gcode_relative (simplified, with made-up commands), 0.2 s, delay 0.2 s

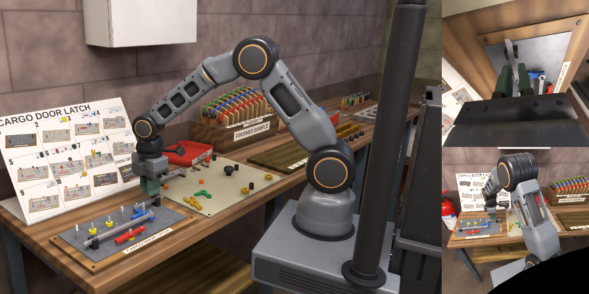R 528 87 70, 1 0 -100, -97 25 -1, 15. Base. Camera -83 941 562, 40 -86 -33, -90 -43 3

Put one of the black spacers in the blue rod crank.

G91 G1 X-25.1 Y-37.0 Z3.2 A-0.1 B0.1 C1.1 S27.9
